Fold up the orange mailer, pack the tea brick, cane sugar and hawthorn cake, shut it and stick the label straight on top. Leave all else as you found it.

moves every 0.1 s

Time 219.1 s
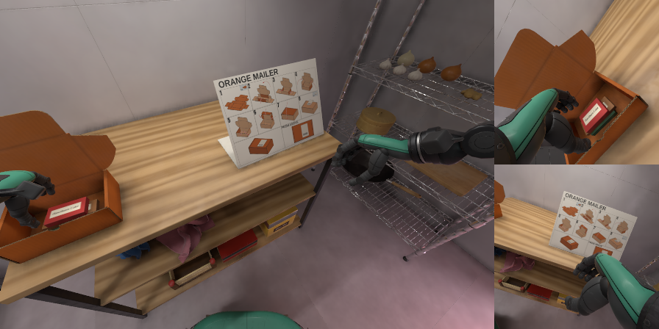C547 R560586326466594494462491592045t515517624i521577626m504577625r488577622l473580609e622562232 L381595304479598499530505405068t515495624i521412625m504411625r488411621l473412610e422602224 E500539

L510499513 B493504508
L508499511500501500500 B494504508
L507500510 B495504506
L506500509500501500500 B496503505
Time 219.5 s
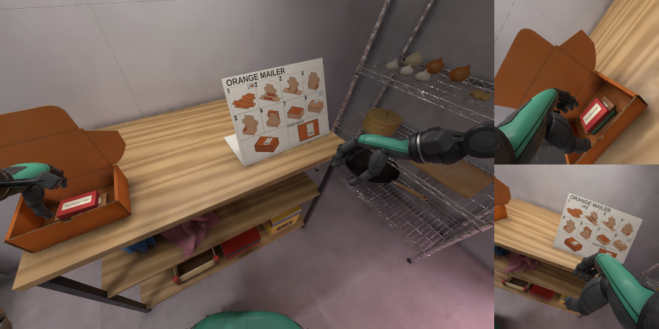C546 R560586326465594494462491592045t515517624i521577626m504577625r488577622l473580609e622562232 L384595309479598499528505404068t515495624i521412625m504411625r488411621l473412610e421602228 E500539

L506500507500502500500 B496502505
L505499506e503501505 B497502504
L504499504 B498502502
L502500503 B498501502
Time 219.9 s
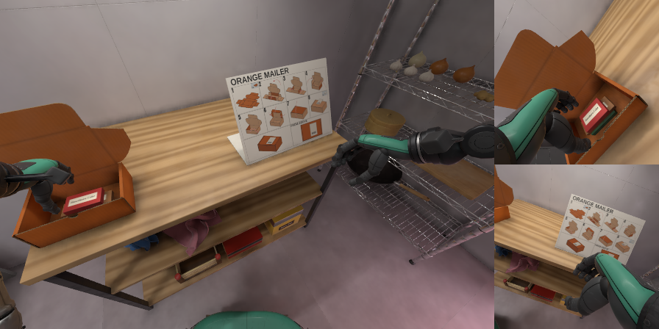C546 R560586326465594495462491592045t515517624i521577626m504577625r488577622l473580609e622562233 L386595312479598499527505404068t515495624i521412625m504411625r488411621l473412610e421602230 E500539

hold
L502499502
L504499503500501500500 B500501501
L505500503 B500502502
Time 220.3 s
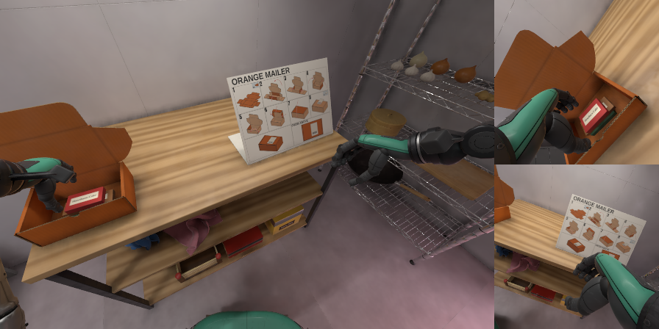C546 R560586326465594494462491592045t515517624i521577626m504577625r488577622l473580609e622562232 L387595313479598499526505404068t515495624i521412625m504411625r488411621l473412610e421602230 E500539

L505500502 B501503503
L507500502501501500500 B501504504
L510500504 B501505506
L511500504500501500500 B501506507
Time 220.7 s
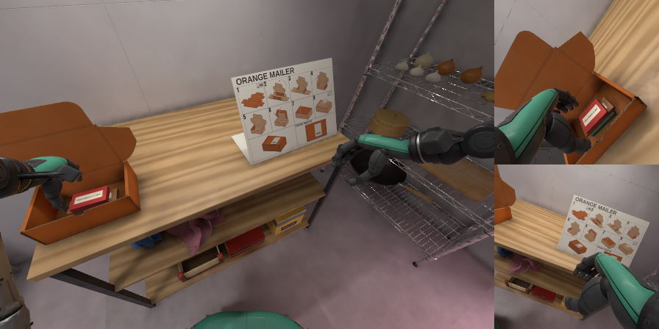C546 R560586326465594494462491592045t515517624i521577626m504577625r488577622l473580609e622562232 L390595314479598500525506403068t515495624i521412625m504411625r488411621l473412610e422602230 E500539

L513500504500502500500 B501507508
L514500505500502500500 B501509509
L516500506500502500500 B501510510
L518500506500502499500 B501510511
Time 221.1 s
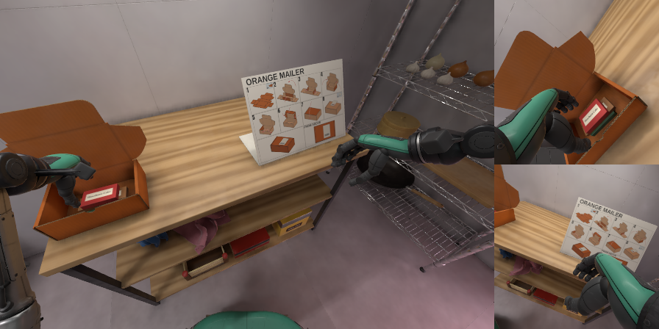C546 R560586326465594494462491592045t515517624i521577626m504577625r488577622l473580609e622562232 L396595317478598501522505403068t515495624i521412625m504411625r488411621l473412610e423603232 E500539

L520500506500503499500 B502510512
L522499507500503500500 B502511513
L523500508500503500500 B502512514
L523501507500503500500 B501513515
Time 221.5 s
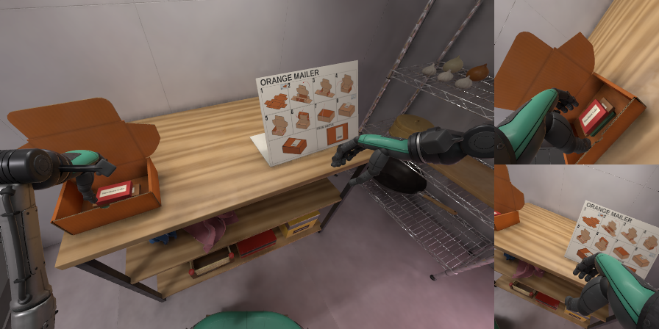C547 R560586326465594494462491592045t515517624i521577626m504577625r488577622l473580609e622562232 L406595320479598501518505402068t515495624i521412625m504411625r488411621l473412610e425603233 E500539

L524500507500503500500 B502514515
L526499507500503500500 B502515516
L528500507500504500500 B502515517
L529501507500504499500 B502515517
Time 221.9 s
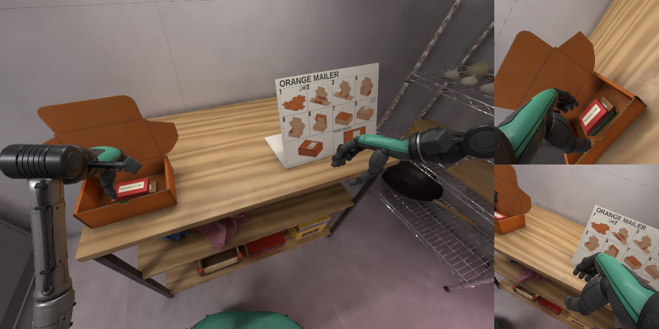C547 R560586326465594494462491592045t515517624i521577626m504577625r488577622l473580609e622562232 L417595323479598502513505401068t515495624i521412625m504411625r488411621l473412610e427603236 E500539

L530500506500503499500 B502516517
L531500507500503500500 B502517518
L530500506500504500500 B502517519
L531500506500504500500 B502517519
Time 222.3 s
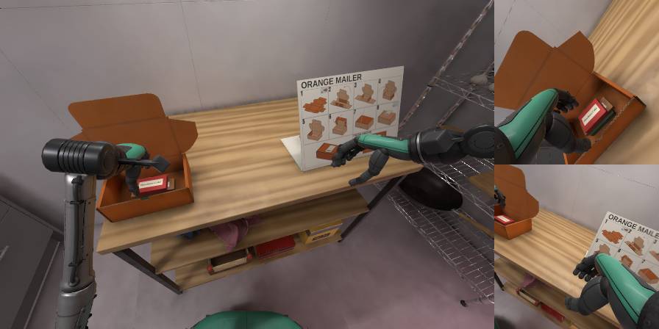C546 R560586326465594494462491592045t515517624i521577626m504577625r488577622l473580609e622562232 L430595326479598503508505400068t515495624i521412625m504411625r488411621l473412610e431604239 E500539

L532500506500504500500 B502517519
L533500505500504500500 B503517519
L532500504500504500500 B503517519
L532500504500504499500 B502517519
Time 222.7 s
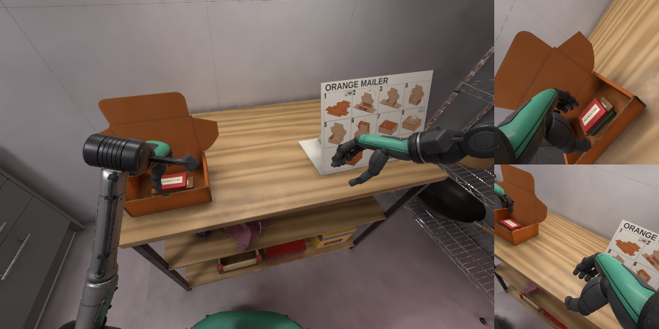C546 R560586326465594494462491592045t515517624i521577626m504577625r488577622l473580609e622562232 L444595329479598504503505400068t515495624i521412625m504411625r488411621l473412610e435603243 E500539

L532500504500504499500 B502517519
L532499503500504500500 B502517519
L532500503500504500500 B502517519
L532500503500504500500 B502517519
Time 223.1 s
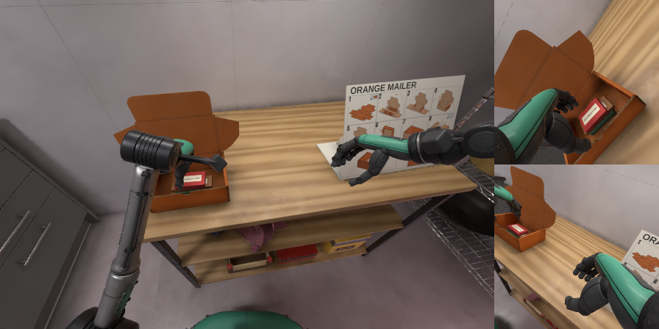C546 R560586326465594494462491592045t515517624i521577626m504577625r488577622l473580609e622562232 L458595331480598505497505400068t515495624i521412625m504411625r488411621l473412610e440603246 E500539

L531500502500504500500 B503516518
L530500501500503500500 B502516518
L529500501500503500500 B502515517
L528500500500503499500 B502515516
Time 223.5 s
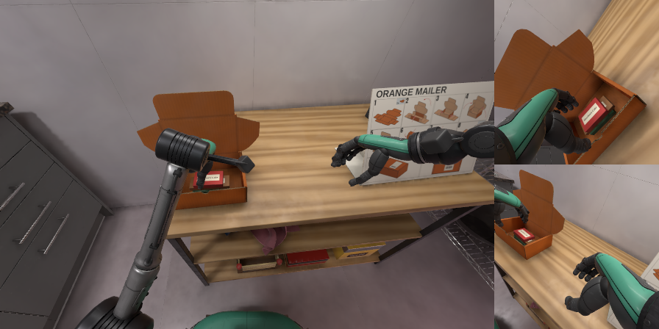C547 R560586326465594494462491592045t515517624i521577626m504577625r488577622l473580609e621562233 L470595331479598506492505400068t515495624i521412625m504411625r488411621l473412610e444602249 E500539

L527499500501503499500 B502514516
L526500500501503500500 B502514515
L524500499500503500500 B502513514
L523500499500503500500 B502512514
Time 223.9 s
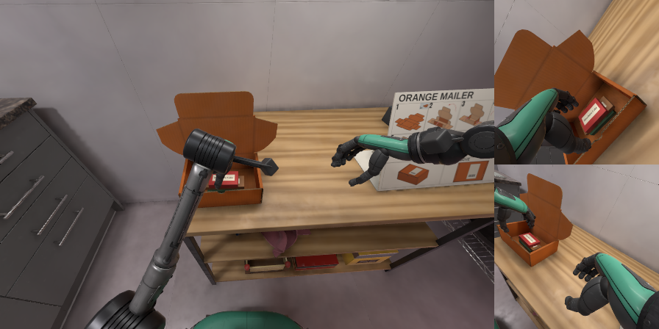C546 R560586326465594494462491592045t515517624i521577626m504577625r488577622l473580609e622562232 L483595332480598508487505401068t515495624i521412625m504411625r488411621l473412610e450601251 E500539

L522500499500503500500 B501511513
L520499499500503500500 B501511512
L518499499 B501510511
L516500499500502499500 B502509510
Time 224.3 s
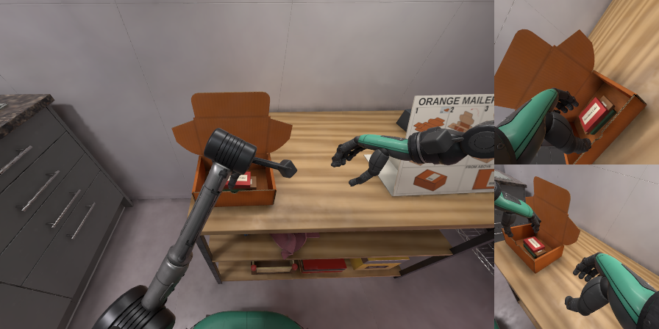C546 R560586326465594494462491592045t515517624i521577626m504577625r488577622l473580609e622562232 L491595332480598508484505401068t515495624i521412625m504411625r488411621l473412610e454600253 E500539

L515500499 B501508509
L513500499500502500500 B501507508
L511499499 B501505506
L510499499500501500500 B501504505
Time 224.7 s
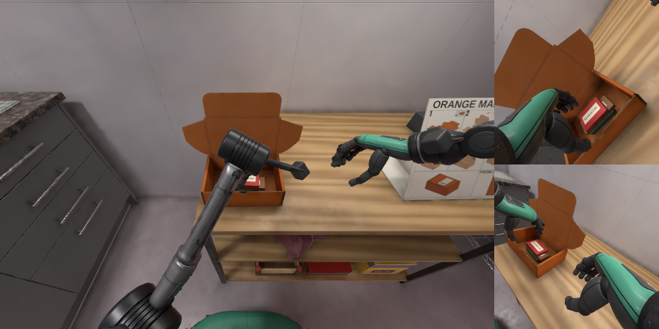C546 R560586326465594494462491592045t515517624i521577626m504577625r488577622l473580609e622562232 L497595331481598509481505402068t515495624i521412625m504411625r488411621l473412610e457600253 E500539

L508500499 B500504504
L505500499500501500500 B500503503
L502500499 B500502502
hold
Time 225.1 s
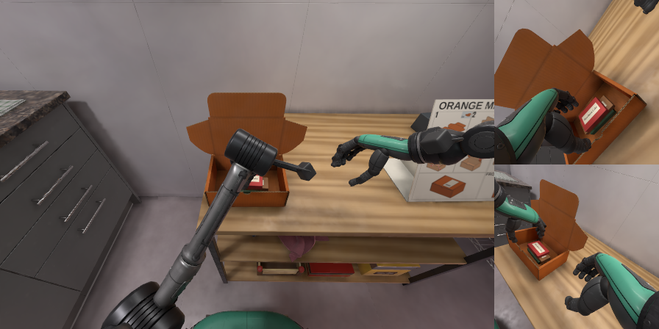C546 R560586326465594494462491592045t515517624i521577626m504577625r488577622l473580609e622562232 L500595331481598509480505402068t515495624i521412625m504411625r488411621l473412610e458599254 E500539

L501500500
hold
hold
hold
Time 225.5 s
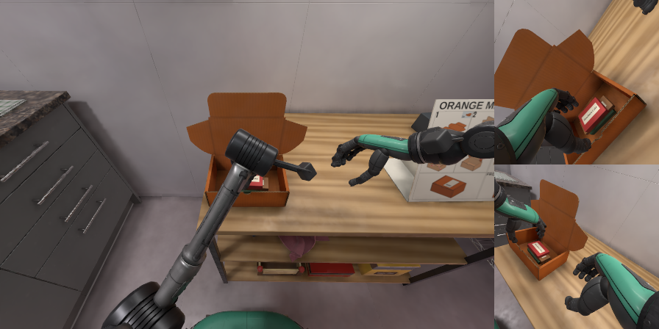C546 R560586326465594494462491592045t515517624i521577626m504577625r488577622l473580609e622562232 L500595331481598509480505402068t515495624i521412625m504411625r488411621l473412610e458599253 E500539

R499503513499502507500 L499510510497502495500t500497500i500503500m500503500r499503500l499500500e490499506
R499506527497505513500 L499520520495503490500t500492500i500509500m500508500r499509500l499505500e479498512
R499508535497506516500 L498526523493503487500t500488500i500512500m500512500r500513500l499508499e474498512
R499509534497506516500 L498526519494503487500t500489500i500512500m500512500r500512500e475499509
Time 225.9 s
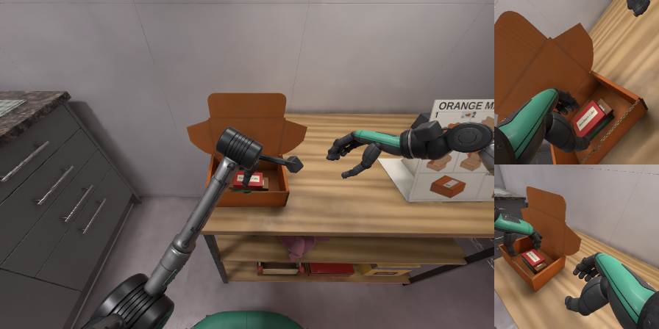C546 R559588335451587493468489594045t515517624i521577626m504577625r488577622l473580609e619567238 L500602337493600503477501403055t515489625i521419625m504418626r487419621l473418611e451599257 E500539

R498508532497506516500 L499516510496502492500t500489500i500511500m500512500r500511500e483499505
R497507532498506516500 L499506503499501497500t500491500i500505500m500506500r500505500l500505499
R496506532498507516500 L500505500t500497500i500504500m500505500r500504500l500506500
R495507532497507517500 L500512500t500497500l500506500e491501499
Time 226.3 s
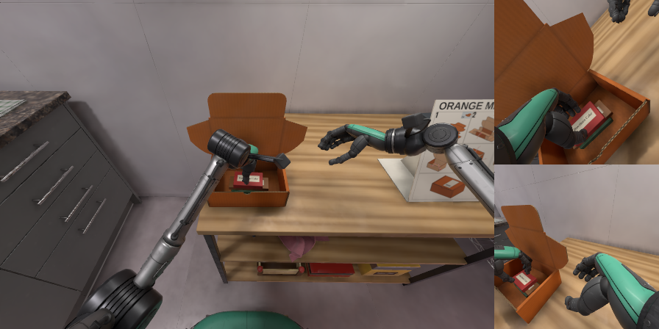C546 R556591349431572495479487597045t515517624i521577626m504577625r488577622l473580609e610576247 L500607340500600500475500403034t515478625i521429625m504429626r487429621l473425609e447598258 E500539

R494507532497506516500 L500514500i500502500e488501500
R492506531497506516500 L499513500t500491498i500505499m500503499e489500500
R490504531497507516500 L499512499t500498500i500500501m500499500
R488503531497507516500
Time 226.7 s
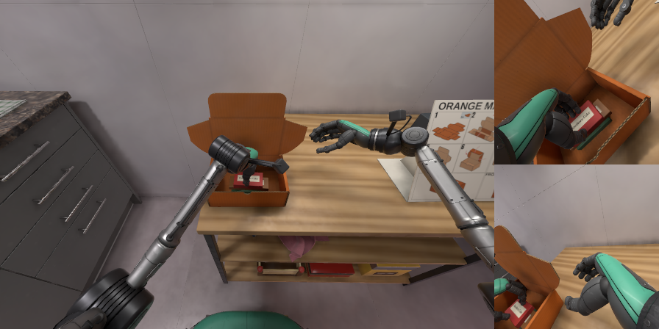C546 R553593361417556497489489599045t515517624i521577626m504577625r488577622l473580609e600582257 L500609340500600502475502403031t515477624i521431625m504432625r487430621l472428609e443598259 E500539

R486502531497507516500 Lt500498500i501500501
R483501529497507516500
R480498526497506516500 Lt500497499
R480497522497506515500 Lt500496499
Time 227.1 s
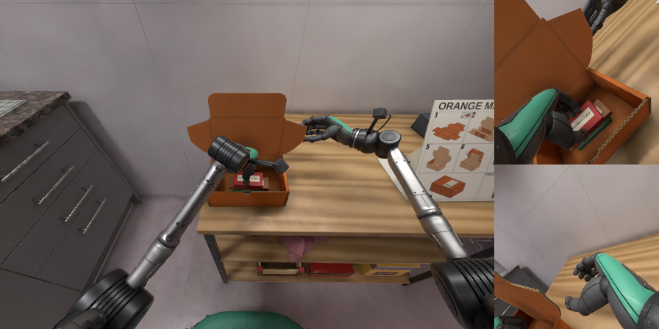C546 R544592375405531504502493600045t515517624i521577626m504577625r488577622l473580609e589586265 L500609341501600502475502403032t515478625i521431625m504430625r487430621l472428609e443598259 E500539

R488497514498504509500
R496499506 Lt500495500
R500500502500501500500
hold
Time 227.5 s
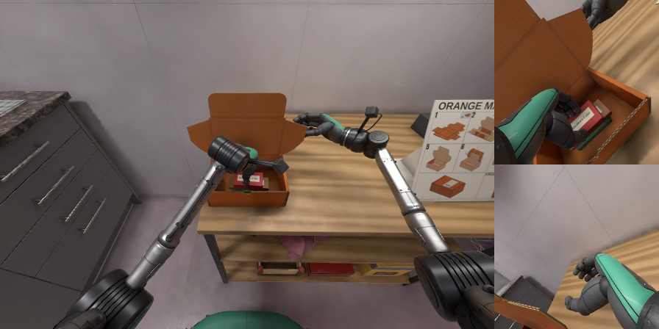C546 R541591378403524507506495600045t515517624i521577626m504577625r488577622l473580609e585587267 L500609341501600502475503403031t515477625i521431625m504430625r487430621l472428609e443598259 E500539

Lt500495499i501499500
Lt500495499
hold
R501502502 Lt499494499
R502502503 Li500500501
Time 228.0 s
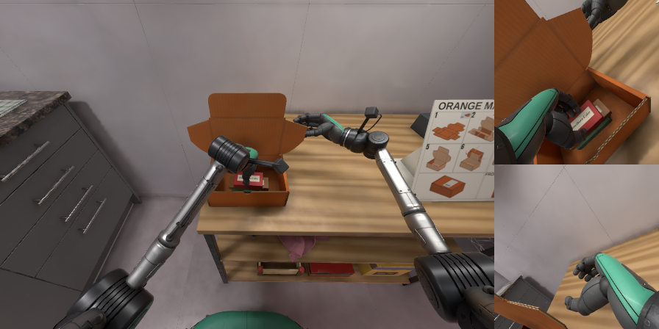C546 R541591378403524507506495600045t515517624i521577626m504577625r488577622l473580609e585587267 L500609340501600502475502403031t515477624i521430625m504430625r487430621l472428609e443598259 E500539

Lt500495499r500504500l500505500
Lt500491499i500503500m500502500r500505500
Lt500491498
hold
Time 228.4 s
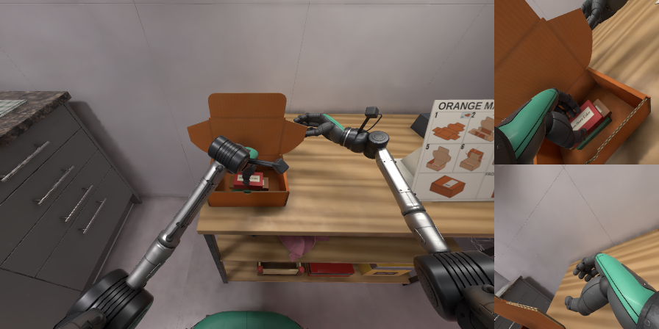C546 R541591378403524507506495600045t515517624i521577626m504577625r488577622l473580609e585587267 L500609340501600502475502403031t515477624i521430625m504432625r487435621l472432609e443598259 E500539

R500501496 Lt500493499i500502500
R499501486 Lt500495499i500501500m500499500
R498501479
R496501477 Lt500495499
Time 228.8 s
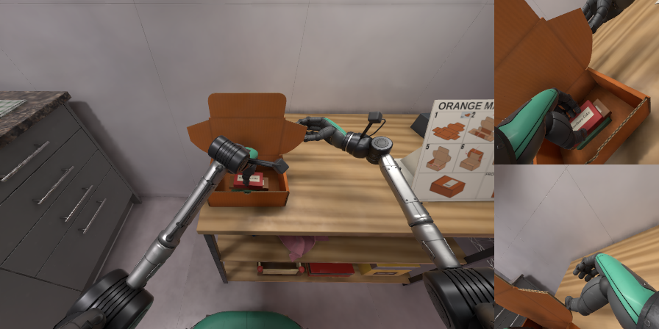C546 R541591372403524508507494600045t515517624i521577626m504577625r488577622l473580609e588589262 L500609340501600502475502403031t515477624i521430625m504432625r487435621l472432609e443598259 E500539

R494501478
R490500479 Lt501493499i500502500
R485498482t501499500 Lt501491499m500501500
R480496486 Li500503500
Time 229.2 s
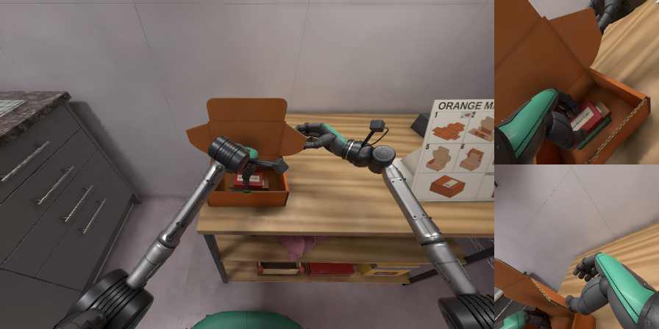C546 R536590363403524508506494600042t514520624i521577626m504577625r488577622l473580609e590592253 L500609340501600502475502403031t515477624i521430625m504432625r487435621l472432609e443598259 E500539

R478494491t502497500
R477492495 Li500503500
R476490499t503494501 Lt501493499i500502500m500499500
R474489501t504493501 Lt501495499i501501500
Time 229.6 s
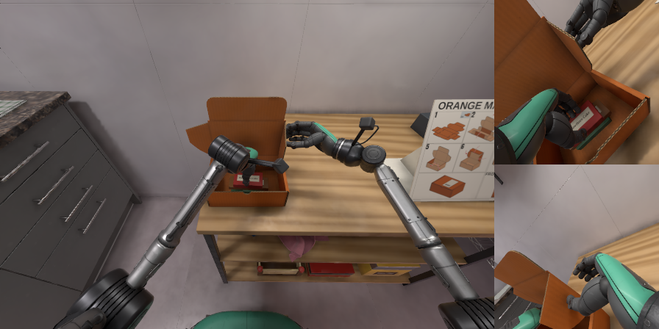C546 R527586360403524507506494600043t513519624i521577626m504577625r488577622l473580609e590592251 L500609340501600502475502403030t515477624i520430625m504432625r487435621l472432609e443598259 E500539

R479492502t504493501 Lt501496499i501500500
R489497502t503496501 Lm500499500
Lt500494499i500502500
Lt501491498i500503500m500501500
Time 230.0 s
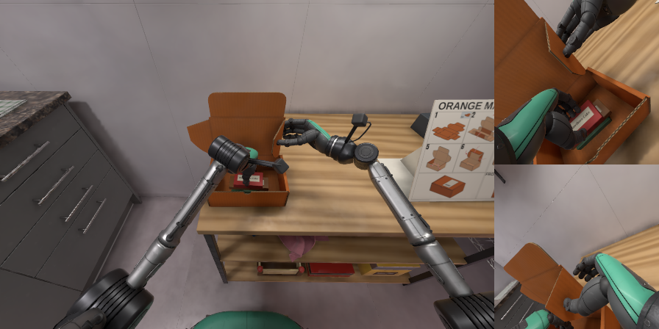C546 R523585360403524507506494600049t516513625i521577626m504577625r488577622l473580609e590592253 L500609340501600502475502403031t515477624i521430624m504432625r487435621l472432609e443598259 E500539

Rt501501500 Lt501487498i500505500
R496501499t499506500i500494500m500495500r500494500l500494500 Li500506500m500502500
R491503495t499512500i500488500m500489500r500489500l500488500
R488503495499500500500t499512500i500488500m500488500r500488500l500488500 Lt501488498i500505500
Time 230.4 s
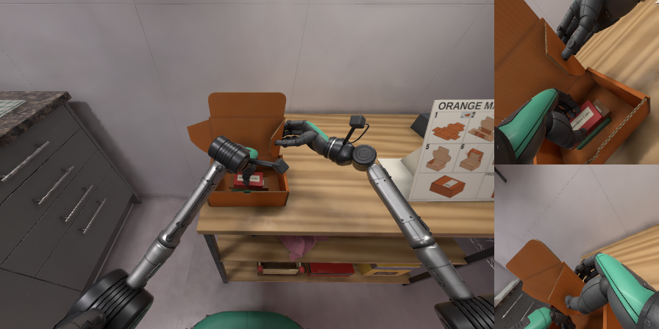C546 R521585359403524507506494600034t515520625i521569626m504570625r488570622l473572609e590593252 L500609340501600502475502403029t515476624i521430625m504433625r487435621l472432609e443598259 E500539

R488502501t500499500i500494500m500495500r500495500l500495500 Lt501491498i500503499m500499500
R489501505t500499500m500498500r500495500l500496500 Lt501494499i500502500
R490501506t501507498i500496498m500500499r500495500l500495500 Lt501495499m500498500
R492502506i500496499 Lt500496499i500501500
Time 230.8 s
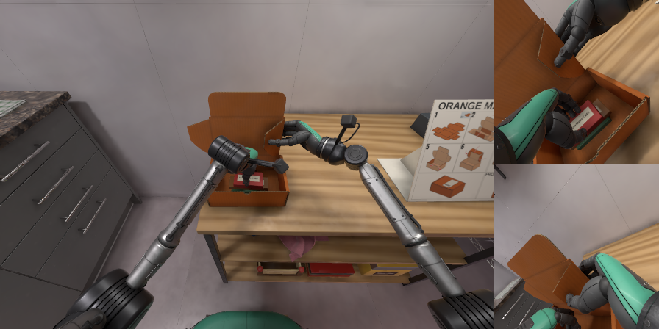C546 R517585360403524507506495600027t515524624i521564625m504566625r488563622l473565609e588593253 L500609340501600502475502403030t515476624i521430625m504432625r487435621l472432609e443598259 E500539

R493501506t501510498i500496499m500499499r500496500 Lt500496499
R495500504i500496500m500499500
Rt500506499i500496499m500498500l500499500 Lt501492499i500503500
R499501502t501506499i500495499m500498500r500498500l500498500 Lt501488498i500505500m500501500
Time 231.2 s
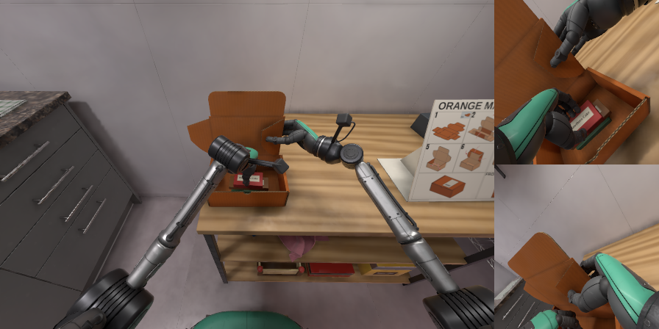C546 R515585360403524507506495600019t515529623i521561625m504564624r488560622l473563609e587593254 L500609340501600502475502403031t515477624i520430624m504432624r487435621l472432609e443598259 E500539

Rt501507499i500494498m500497500 Lt501486498i500506500m500502500
Rt501508499m500497500r500498500l500498500
Rt501509498i499494498m500497499r500498500l500498500 Lt501488498i500505500m500501500
Rt501509498i499493499m500497500r500498500l500498500 Lt501491498i500504499m500499500
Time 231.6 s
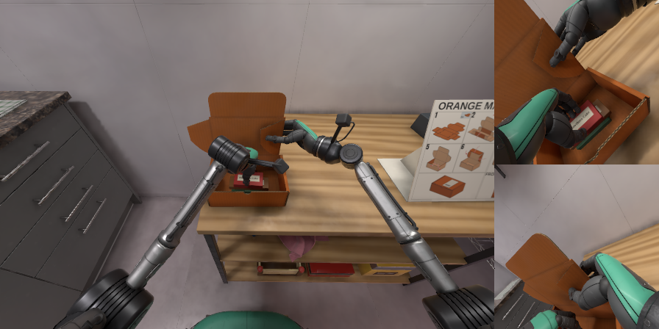C546 R515585361403524507506495600010t515534623i521558624m504561624r487558622l473560609e587593255 L501609340501600502475502403029t515476625i520430625m504433624r487435621l472432609e443598259 E500539

Rt501509497i499493498m500497499r500498500l500498500 Lt501494499i500502500
Rt501505499i500496499m500498500r500498500l500498500 Lt501495499m500498501
Rt500502500i500497500r500497500l500497500 Lt501496499i500501500
Rt500499501i501499501m500500501 Lt501497499
Rt500499501r500498499 Lt500498499m500499500
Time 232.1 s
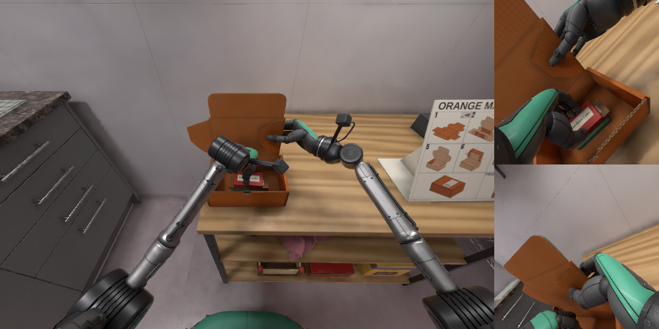C546 R515585361403524507506495600008t515535623i521556625m504559624r487556622l473557609e587593255 L500609340501600502475502403030t515477624i520430625m504432625r487435621l472432609e443598259 E500539

Rr500498499l500498500 Lt501496499
R500501501t499500500m500499500 Lt501492499i500502500m500499500
Rr500499500l500498500 Lt501489498i500504500m500501500
Rl500499500 Lt501486498i500505500
Rt500499500
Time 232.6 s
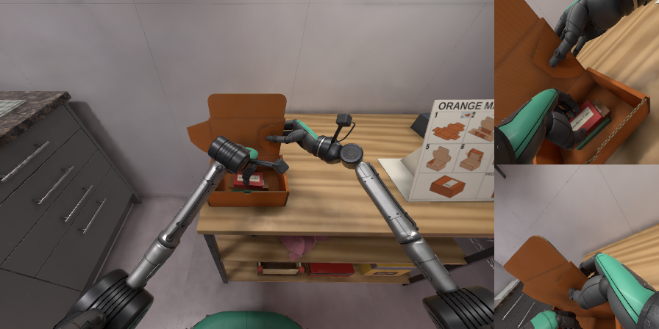C546 R515585361403524507506495600009t515533624i521556625m504558625r487556622l472556610e587593255 L500609340501600502475502403030t515476624i520430625m504433625r487435621l472432609e443598259 E500539

R499502501 Lt501488498
Rm500500501 Lt501490498i500504500m500499500
Lt501493499i500503500
Lt501495499i501502500m500498500
Lt501496499i501501500
Rt499500500i500501500m500500499r500501500l500501500 Lt501497499
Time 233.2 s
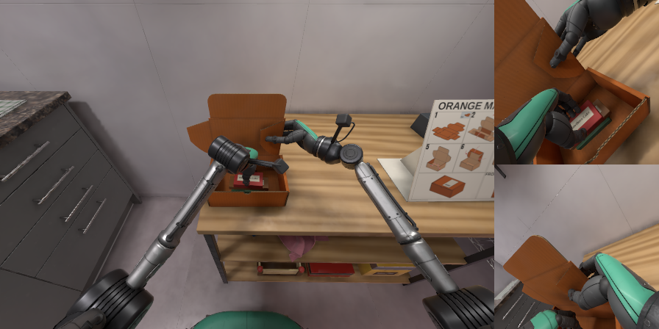C546 R515585361403524507506495600011t515531624i521556625m504558626r487556622l473556610e587593254 L500609340501600502475502403031t515476624i521430625m504432625r487435621l472432609e443598259 E500539

R500501501500500500500t500499500m500501499
Rt500498500i500502500m500502499r500502500l500502500 Lt500493499i500502500
R500505502t500497500i500503500m500503500r500503500l500503500 Lt501488498i500504500m500502500
R501511504t500497500i500504500m500504500r500504500 Lt501487498i500505500
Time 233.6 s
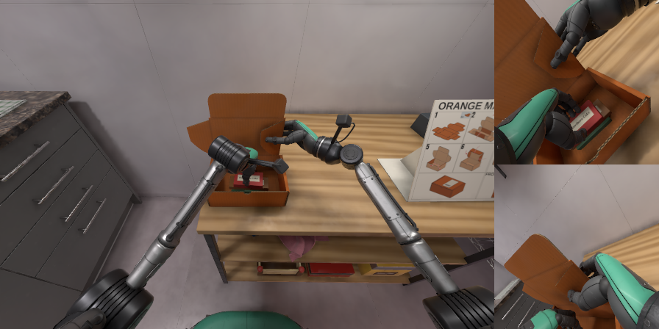C546 R515586360403524507506494600016t515529624i521559625m504560624r487558622l473558610e587593254 L500609340501600502475502403031t515476624i521430625m504431625r487435621l472432609e443598259 E500539

R504510503t500491500i500513500m500510501r500511499l500509500
R506503501t500485500i500517500m500515501r500516499l500514500e506498498 Lt501488498
R509497499t500484499m500513500r501512500l500518500 Lt501491498i500504499m500499500
R512495499t501487499m500508500r500510500 Lt500494499i500503500
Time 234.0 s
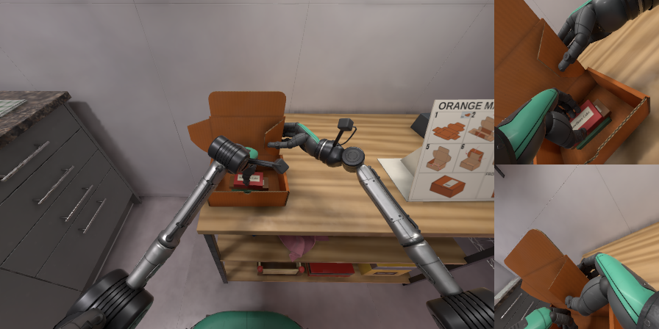C546 R518587360403524507506494600045t514515624i521575625m504574625r487573622l473572610e588593253 L500609340501600502475502403029t515476624i521430625m504433625r487435621l472432609e443598259 E500539

R515496499r500505500l500507499 Lt500495499i500502500m500498500
R520496498 Lt500496499i500501500
R524498498t500502500
R528499498t500506501 Li500501500
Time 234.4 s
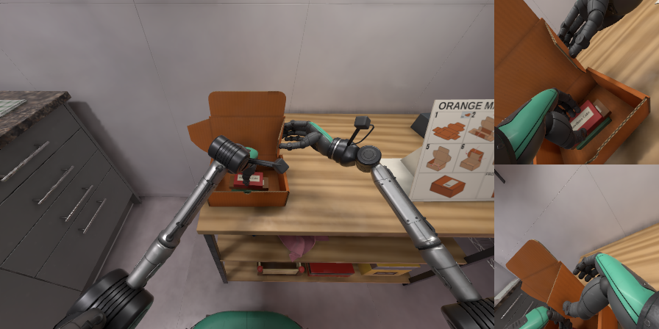C546 R526585359403524507506495600054t516508624i521577625m504576625r487578622l473579609e592592251 L500609340501600502475502403031t515476624i521430625m504431625r487435621l472432609e443598259 E500539

R531501499t500508501 Lt501492499i500503500m500501500
R532501499t500507501 Lt501488498i500505500m500502500
R525501500 Lt501486498i500506500
R512501501 Lt501487497
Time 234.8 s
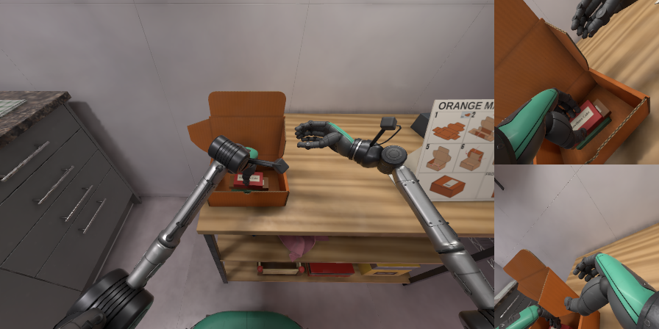C546 R539585358403524507506495600046t516516625i521577625m504576625r487578622l473579609e595590248 L500609340501600502475502403030t515476624i521430625m504433625r487435621l472432609e443598259 E500539

Lt501489498i500505500
Lt501492498i500503499m500499500
Lt501494499i500502500
Lt501496499m500498500
Li500501500
R499501503
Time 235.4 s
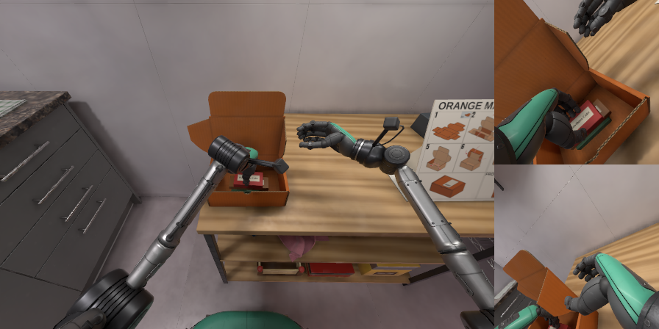C546 R539585358403524507506495600045t516517625i521577625m504576625r487578622l473579609e595590248 L500609340501600502475502403031t515476624i521430625m504431625r487435621l472432609e443598259 E500539

Lt501494499i500502500
Lt501491498i500504500m500501500
Lt501488498i500505500m500502500
Lt501487498i500506500
R500502498500500498500t499503500i500497500m500497500r500497500l500496500 L499509500t501488498
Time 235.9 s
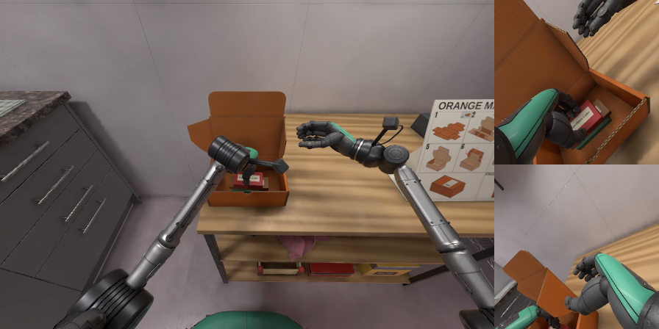C546 R539585358403524507506495600045t516517625i521577625m504576625r487578622l473579609e595590248 L500609340501600502475502403029t515476624i521430625m504433625r487435621l472432609e443598259 E500539

R496502487500499492500t499505500i500495500m500495500r500495500l500494500 L499499500t501493499i500502500m500498501r500496501l500497501e494496508
R492503476500497486500r500495500 L499489500t500502500i500497500m500493501r500491501l500492501e490492515
R489502470501496483500t500505500i500495500m500495500r500495500l500496500 L499484501t500510500i500492500m500491500r500489500l500489500e492490516
R488502469501496482500t501504499i500499500m500499500 L496484498499500498500t500513501m500492500r500491500e490492510
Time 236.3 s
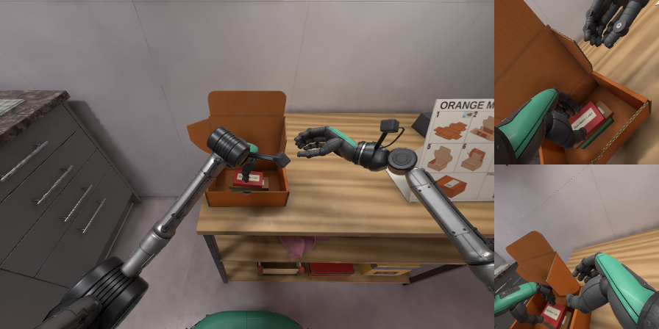C547 R536587347410543504501493600034t515522625i521571625m504571625r487572622l473573609e603586242 L500605340500600500475500403037t515478624i521426625m504426625r487426622l472424610e440596263 E500539

R486502469501497482500t501514497i499494499m500496499 L484487492499499492500m500496500e478499496
R484503470501497482500t500503499i500499500m500499500r500499500 L471488487499498485500e471507480
R482504471501496482500t500508498i500495499m500497499 L463490487498497482500t500501500
R480505473501496482500t499494502i500501501m500501501 L460491490498497482500
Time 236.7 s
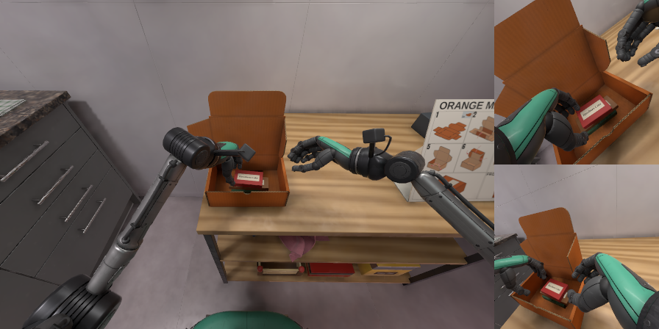C546 R531589336423563502495492600024t515529623i521568625m504569625r487570622l473572609e611579238 L490600335518598500478504402045t515483625i521423625m504423625r487422622l472421609e429598256 E500539

R478505476501496482500t500495501 L460493495498497482500
R475506480501496482500 L460496500498497482500
R471508487501496483500 L460499506498497482500
R469509494501496482500 L460501511499497483500
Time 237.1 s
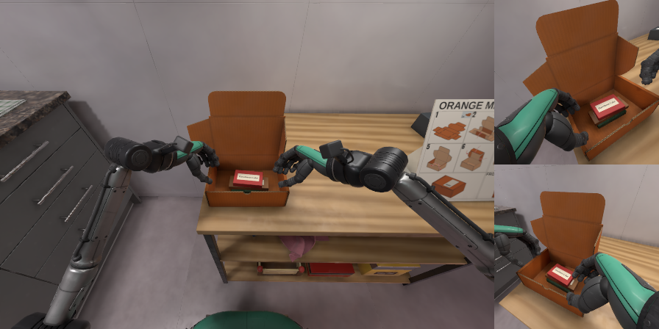C546 R521592327442581500488492599030t515525624i521569626m504570626r487570622l473572609e608580244 L474598335544590499484507401045t515483624i521423625m504423625r487422622l472421609e421600245 E500539

R468509503501497482500 L461503516499497483500
R469510511501497482500 L464504520499497482500
R471511516501496482500 L468504524498496482500
R474511518501496482500 L471504527498496482500
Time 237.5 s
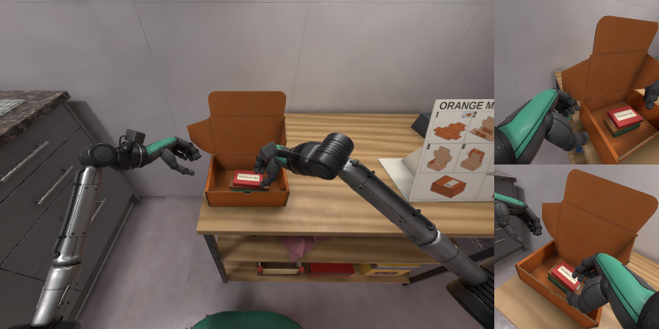C546 R507598332469595498480495598030t515524624i521569626m504570626r487570622l473572609e595584260 L457599344568573501492508401045t515483624i521423625m504423625r487422622l472421609e419599243 E500539

R476513520501497482500 L476503531499496483500
R478515520501497482500 L480501534499496483500
R479518519502497483500 L487498536499497483500
R482519517502497485500 L494495537499496482500
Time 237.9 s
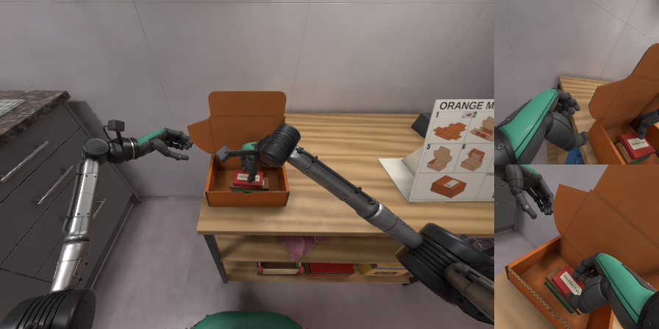C546 R499605340495600499475499597030t515524624i521569626m504570626r487570622l473572609e580583274 L451598359585552503499508400045t515483624i521423625m504423625r487422622l472421609e422597252 E500539

R490518510501498491500 L501491535499496483500
R498515503 L509488532499496483500
R501514499 L516484529499496483500e511491521
R501514499500500500500 L518484523499496484500e505492514
